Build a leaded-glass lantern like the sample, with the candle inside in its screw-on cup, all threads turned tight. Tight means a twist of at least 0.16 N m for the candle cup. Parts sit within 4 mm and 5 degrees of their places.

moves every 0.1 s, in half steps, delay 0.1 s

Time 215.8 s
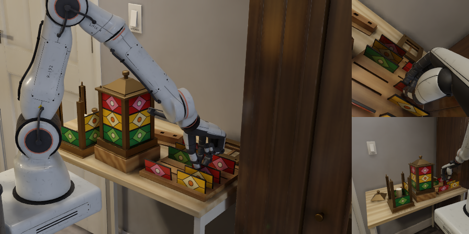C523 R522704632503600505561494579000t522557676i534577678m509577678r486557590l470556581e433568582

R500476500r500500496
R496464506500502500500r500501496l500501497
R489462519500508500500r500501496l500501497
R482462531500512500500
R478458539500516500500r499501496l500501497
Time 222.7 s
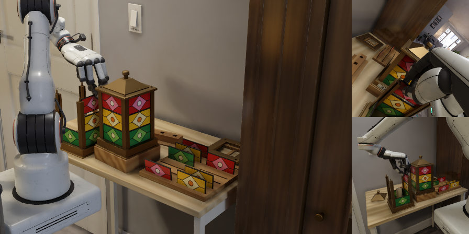C523 R433668691523595477575468441000t522556676i534577678m508578678r485561580l469559572e404580625

R500502496t502507498
R500498496500500500500
hold
Rm500495497
R502498498t501506499i499496499m500496498
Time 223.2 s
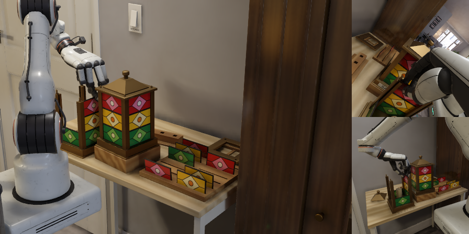C523 R433669691522595477575468441000t522556676i534577678m509578678r485561580l469559572e404580625

Rt500502500i500499500m500499500
R502498498500498500500t500499500i500501500m500501500
Ri500501500m500501500
R500496496500502500500t500498499i500502499m500502499
R500486498500502500500t500498500i500502500m500503500
R500474496t500498500i500502500
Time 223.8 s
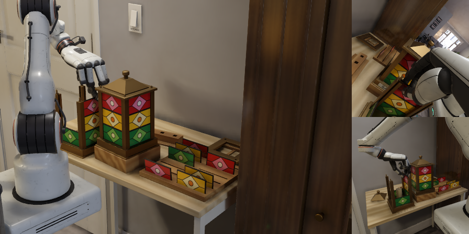C523 R433668690522595477575468441005t522554676i534579678m509580678r485561580l469559572e404579625

R499458488500502500500m500502500r500499502l500499502
R500442474500504500500t500499500l501498505
R507424453500508500500t500499500r500497509l500498504
R518412433500510500500i500501500r500498506l501498507
R533416416500512500500l501499505
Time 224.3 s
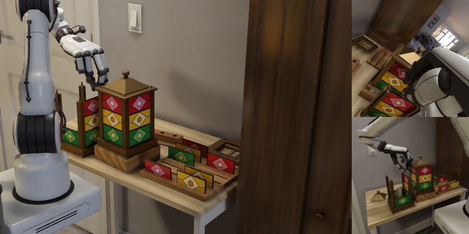C523 R434653684521595477572469438009t521552676i534581678m509582678r486558586l469557577e406573613

R549426405498516500500r500500503l501500504
R568446404500520502500l501500502
R589468409502522502500r500500503l501500503
R603492414502526502500r500500503
R610514421502532502500r500500503
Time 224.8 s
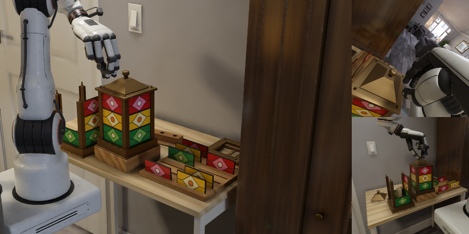C523 R451638660515596478562473426010t521551676i534582678m509582678r486558591l470556583e412566593

R612538433502540502500l500499501
R607558448504546502500r500499502
R604578464506552500500
R599592478506558498500
R592600495508562498500
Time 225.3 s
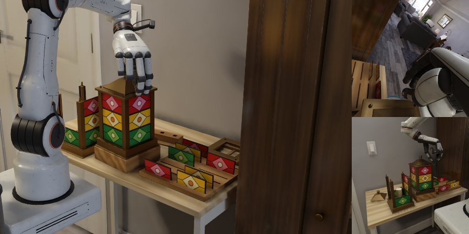C523 R479653646503598479527479406010t521551676i534582678m509582678r486557594l469555585e423570602

R585604507510564497500
R581606511512564497500
R581606511512564495500
R577600512512560493500
R569590510512554493500
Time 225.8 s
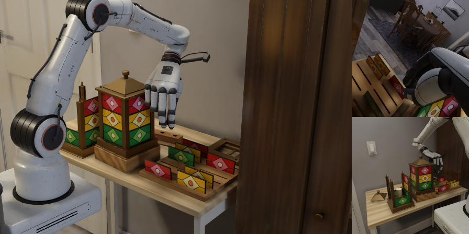C523 R500681650494599487468486406010t521551676i534582678m509582678r486557594l469555585e449586619

R552570507510544493500
R538554506508534494500
R524536505506520496500
R512524501504510498500
R504512500
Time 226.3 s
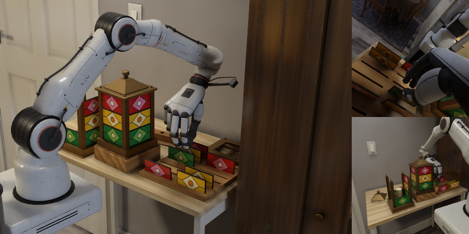C523 R512696652495600493440491421010t521551676i534582678m509582678r486557594l469555585e460596622

hold
R500498498
hold
R500502498
R500512500502500500500
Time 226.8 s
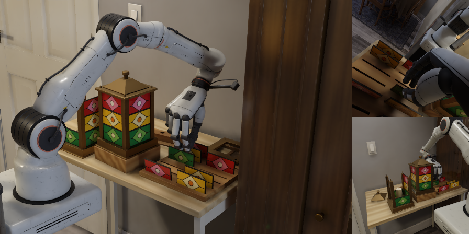C523 R512697652495600494439492421010t521551676i534582678m509582678r486557594l469555585e460596621

R498522500
R498526500
R500524498
R498514498
R498504498502500498500
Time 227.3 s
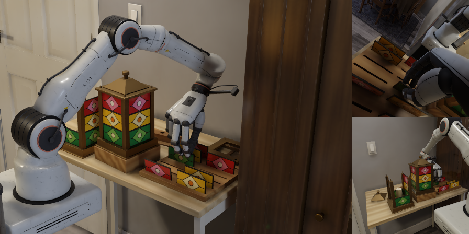C523 R512704652495600495439493421010t521551676i534582678m509582678r486557594l469555585e462598622

hold
hold
Rt500502500i500497500m500497500
Rt500504500i500495500m500495500
Rm500494500
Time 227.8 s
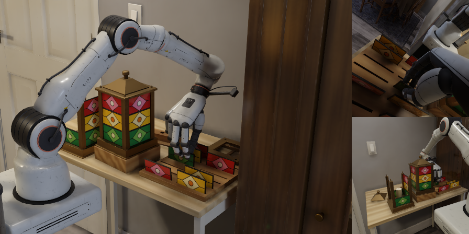C523 R512704652496600495439494421007t522552676i534581678m509581678r486557594l469555585e461597622

Rt500504500i499495500m500494500
R500496498t500500499i499499500m500499499
R500484498t501507498i499497499m500497498r500501498l501501498
R498470498500498500500t501515495i499495497m500495496r500500496l501501496
R496466502500488500500t502519494i498492497m499492496r500500496
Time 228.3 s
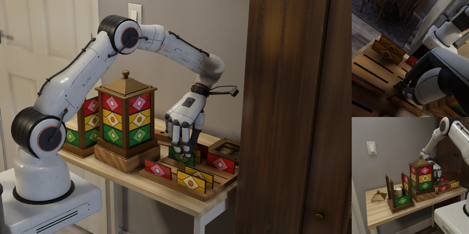C523 R512702652496600496439494421001t522555676i533577678m509577678r486557593l470556584e460596622

R492468504500476500500i498492497r500500496l501501496
R488462509498460500500i498491497m499491496r500500496l501501496
R485450513498446500500r500501496
R481444521498434500500r500501496l500501497
R480446529498428500500r500501496l500501497
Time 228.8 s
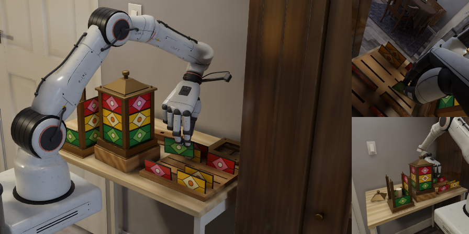C523 R510691655497600494470494405000t521556676i534577678m509577678r486557586l470557577e450588621

R482458543498426498500
R485470553498426498500r500501496l500501497
R483476559500426500500
R484480561500426500500
R484480563500426500500r499502498l500501499
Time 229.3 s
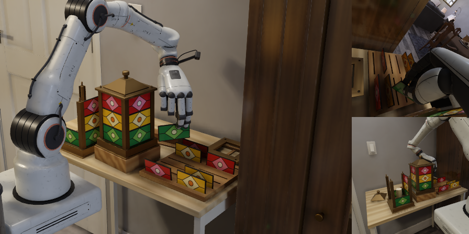C523 R506682668501600493539493408000t521556676i534577678m509577678r486558581l469559573e435580619

R480480563502426500500
R472474564504426500500
R460470564504426500500
R448466565502426500500
R436462566502424500500
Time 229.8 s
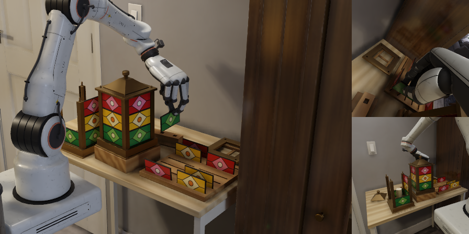C523 R498676686504600495589494455000t521556676i534577678m509577678r486560580l469560572e424573610

R424458565504424500500
R411454561504426500500
R407454552502426502500
R406454542502426502500
R408456529504426504500
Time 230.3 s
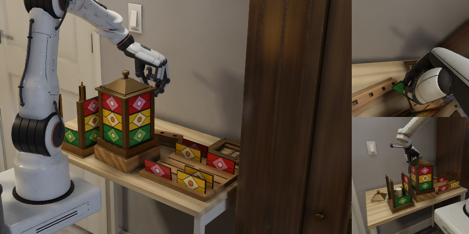C523 R476665703507600498597494525000t521556676i534577678m509577678r486560580l469560572e415567594

R411458517502426504500
R416462509502428504500
R420464503502432504500
R428468498502438504500
R434470498502444504500
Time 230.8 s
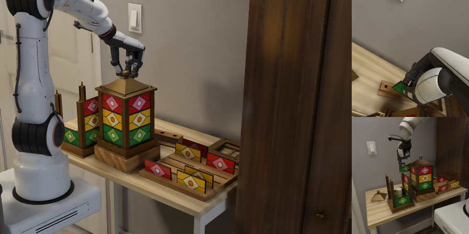C523 R452655707506600502560495580000t521556676i534577678m509577678r486560580l469560572e410565577

R438474498502448506500
R440474498502448506500
R442474497500448504500
R440474498500448504500
R438476496500446506500
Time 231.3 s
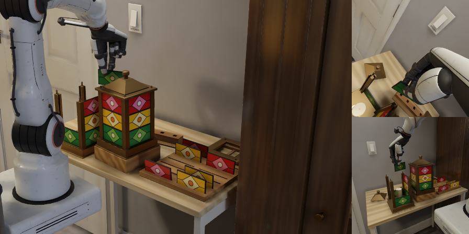C523 R435649707504600504514496599000t521556676i534577678m509577678r486560580l469560572e409565572

R438480494500444506500
R433486490500440506500
R429492484500436504500
R427498478500434504500
R426506474498432506500
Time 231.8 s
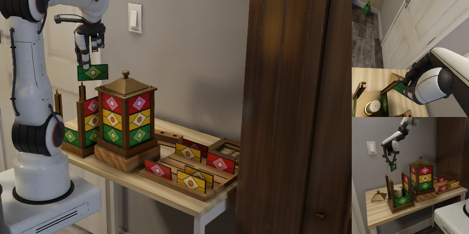C523 R416645704501600505458496591000t521556676i534577678m509577678r486560580l469560572e410565574

R434508476498438506500
R447508479498450506500
R465508484498466504500
R481508489498482504500
R492506494498492504500
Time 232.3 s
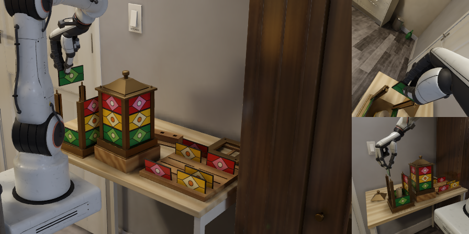C523 R402648699498600504422495562000t521556676i534577678m509577678r486560580l469560572e411565580

hold
hold
hold
R502500498
R502508498502500500500t501516494i498492497r500501499
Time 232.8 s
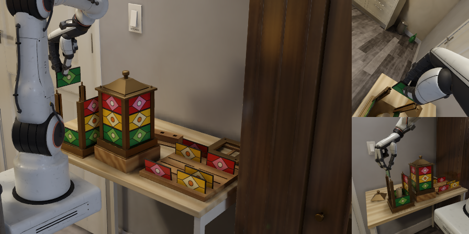C523 R401649699496600504421494561000t521556676i534577678m509577678r486560580l469560572e411565581

R502518496506500498500
R500526496
R500528496
R500518498
hold
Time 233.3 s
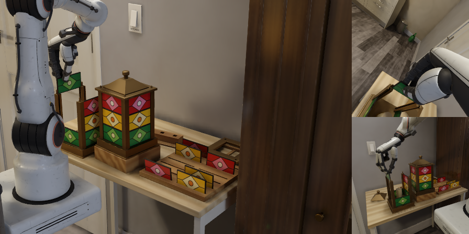C523 R401655699497600506421494561000t521556676i533577678m509577678r486561579l469560572e411565581

hold
hold
R502516498
R502536498
R502558498
R502570498
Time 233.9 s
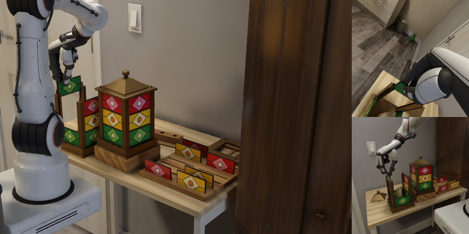C523 R401660699497600506421494561000t521556676i533577678m509577678r486561579l469560572e412565584

R502576498
R500576496502500498500
R500576496
R500576498
R502576498
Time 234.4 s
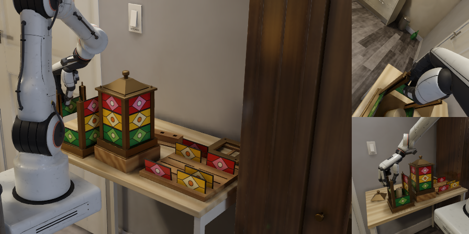C523 R401682699498600506421494561000t521556676i533577678m509577678r486561579l469560572e414567593

R502568496
R502552496
R502534498
R502516498
R500504498
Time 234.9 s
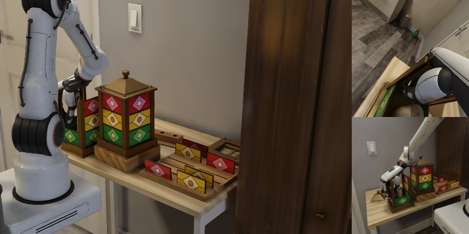C523 R401697699497600506421494561000t521556676i533577678m509577678r486561579l469560572e416568601

hold
hold
Rt500512496i499494498m500494497
R502498498500498500500t500504499i500498499m500498499
Rt500499500i500501500m500501500
